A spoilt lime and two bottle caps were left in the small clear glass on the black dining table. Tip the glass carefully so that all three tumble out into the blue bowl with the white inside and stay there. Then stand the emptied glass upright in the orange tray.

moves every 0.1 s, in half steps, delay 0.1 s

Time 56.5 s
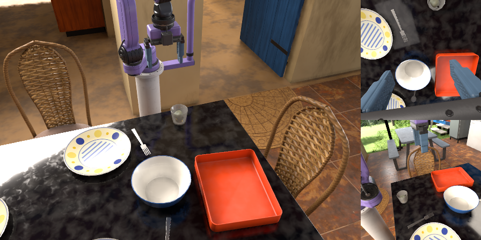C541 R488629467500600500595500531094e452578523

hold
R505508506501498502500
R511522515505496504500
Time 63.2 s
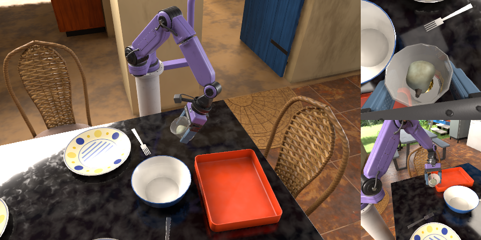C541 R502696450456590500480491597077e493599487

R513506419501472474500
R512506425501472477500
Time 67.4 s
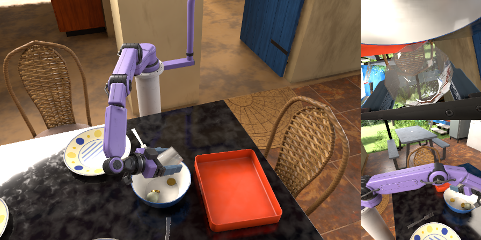C541 R496694419576545547447501585077e452638453

R515502497477496522500
R519504496475494523500
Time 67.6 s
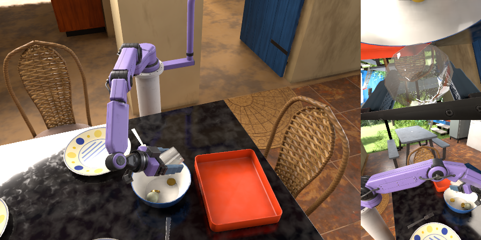C541 R496695418573552545446503584077e453636453

R521504495473494524500
R524504495473494524500e526456523
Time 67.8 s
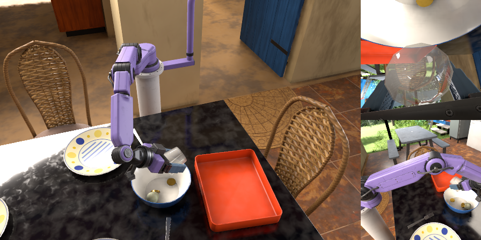C541 R498695418566563541444506583077e455630455

R524502495473494524500e528460524
R525502494473494524500
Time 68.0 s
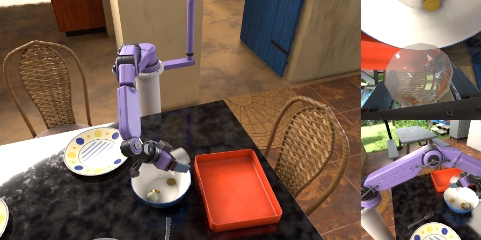C541 R501696417559573535441509580077e459625458

R528502494473496524500
R527504493473496524500
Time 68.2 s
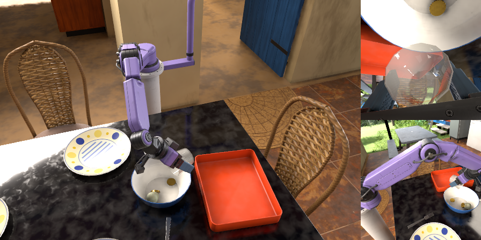C541 R504696417551581529438511578077e462621460

R529504492473494527500
R530504493473494527500
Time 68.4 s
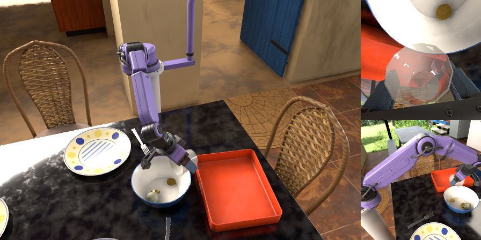C541 R507696416542588520436513576077e466617463

R532504494473494524500
R531504492473494524500
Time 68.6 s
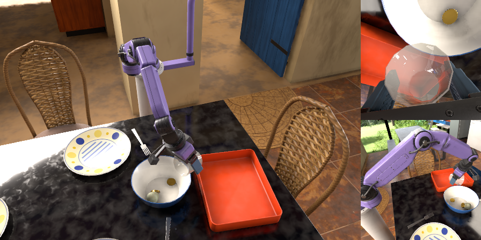C541 R510697415532594512433514573077e471614465

R531506492473494524500
R531506492473496524500
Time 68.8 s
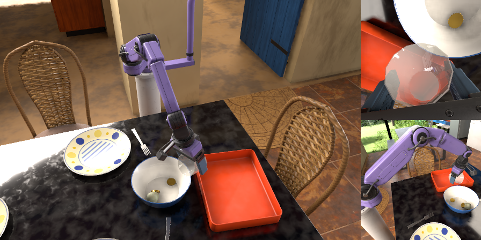C541 R514698414523597503430515570077e476612468

R531506492473496524500
R532506494473494524500
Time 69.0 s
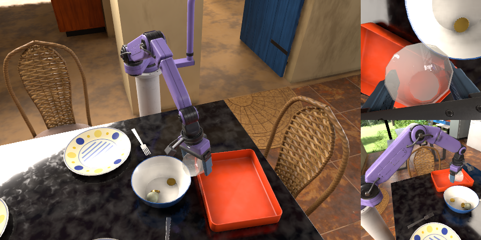C541 R517698413514599493427515567077e481611470

R530508490472494526500
R531510492472494526500
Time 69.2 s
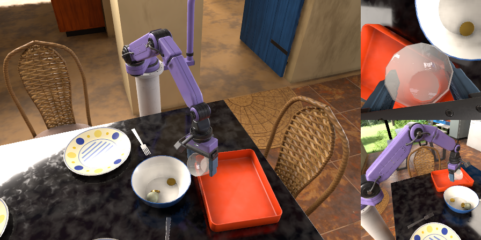C541 R521699412505598483424515564077e486611472

R531510492473494524500
R529512492473494524500
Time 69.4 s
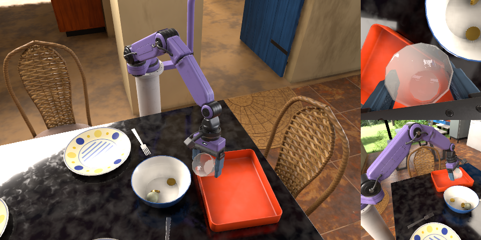C541 R524700411495596473422514561077e492612474

R529512492472494526500
R526514491472496526500
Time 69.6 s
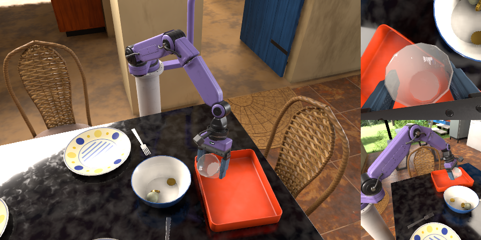C541 R527702410487592463419512557077e498614475

R525514494473496524500
R524516492473494524500e541548512
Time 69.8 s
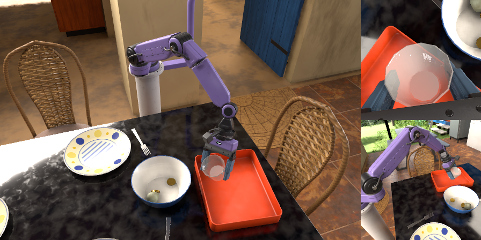C541 R531703409479586453417510555077e503617477

R524518492473494524500
R520522493472494526500
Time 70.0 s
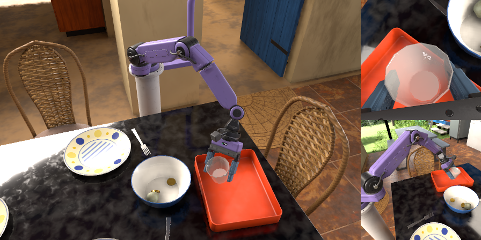C541 R533705409472578444415507552077e508622478

R519524496473494524500
R519534496480496520500
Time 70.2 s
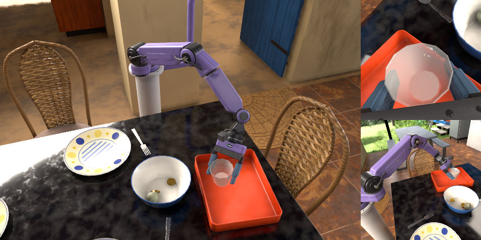C541 R536708408466569436413504550077e513628479

R519544496487498512500
R516548498493498508500
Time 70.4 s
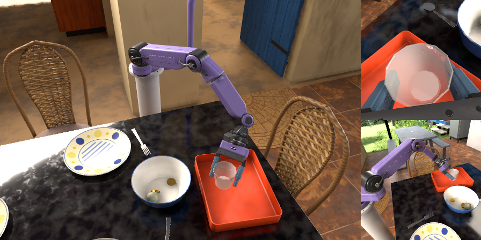C541 R538711407462561430412501548077e517635480

R510548500
R506540501
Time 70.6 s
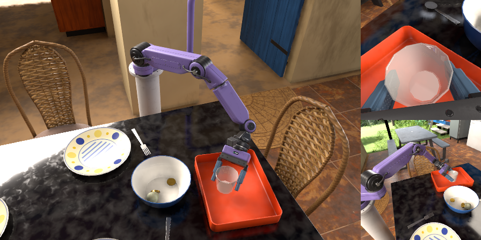C541 R540717407461557428412500548077e520642480

R502528499
R500514500
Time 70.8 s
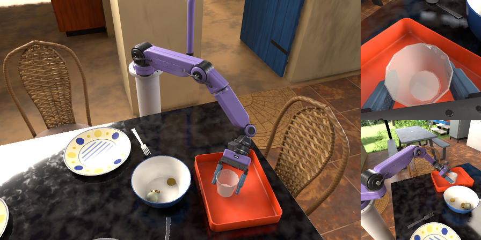C541 R540721407461557428412499548077e521646479

hold
hold
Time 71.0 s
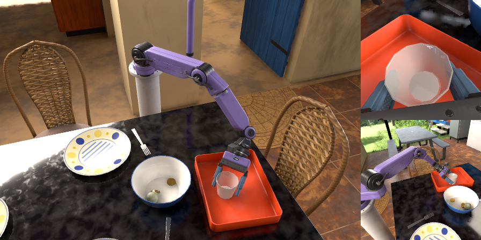C541 R540723407461557428412500548077e521647479

R500502500500500500517
hold
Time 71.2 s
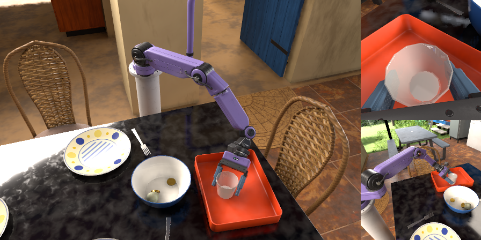C541 R540723407461557428412500548077e521647479

hold
hold
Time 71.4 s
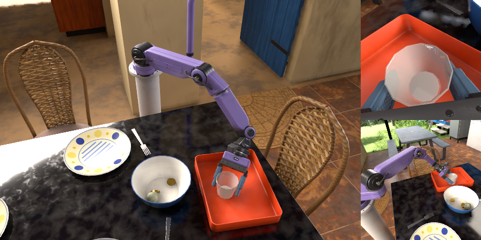C541 R540723407461557428412500548091e521647479

R500500500
hold
R502496503
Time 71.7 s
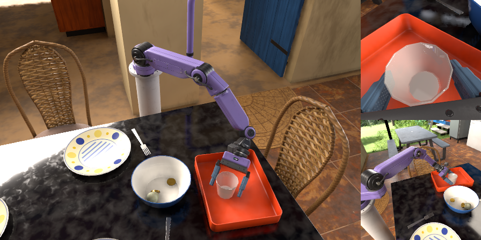C541 R540723407461557428412500548094e521647479

R504488509
R509472516
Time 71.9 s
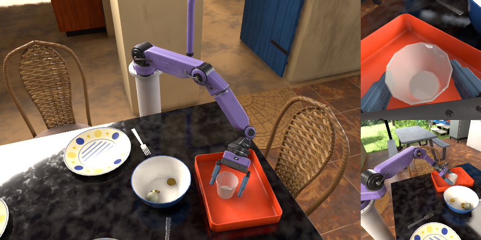C541 R541723408461557428412500547094e522647479

R512456523
R514438527
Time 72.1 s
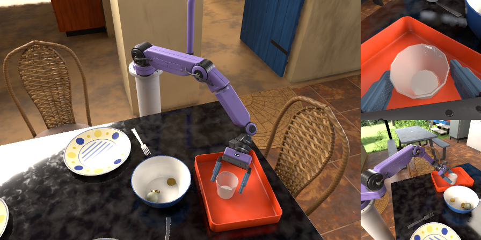C541 R542719410461557428412500547094e522644480

R513420525500502500500
R510406525500506500500
